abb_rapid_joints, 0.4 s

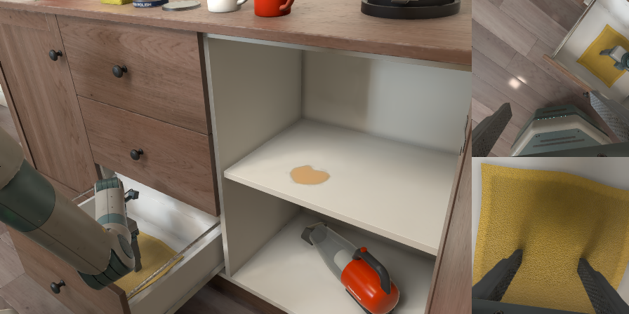R joints 14 19 -15 78 22 -87 55, 536 -326 19, 0 0 -100, -70 -71 0, 90. L joints 91 15 -82 106 94 -97 91, 522 -12 509, 0 0 -100, 0 -100 0, 128. Torso joints 298. Camera -490 -606 912, 87 -7 -49, -11 -99 -6
T_ROB_R: MoveAbsJ [14.3,19.5,-15.4,78.2,22.2,-87.4,54.8], vmax, fine, tool0;
T_ROB_R: g_MoveTo 90.0;
T_ROB_L: MoveAbsJ [91.5,15.5,-82.3,106.0,93.5,-97.4,90.9], vmax, fine, tool0;
T_ROB_L: g_MoveTo 128.0;
Set_torso [298.1];

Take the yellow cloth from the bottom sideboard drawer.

T_ROB_R: MoveAbsJ [14.5,19.0,-15.6,75.7,21.9,-85.3,54.2], vmax, fine, tool0;
T_ROB_L: MoveAbsJ [91.4,15.4,-82.4,105.8,93.5,-97.4,90.8], vmax, fine, tool0;
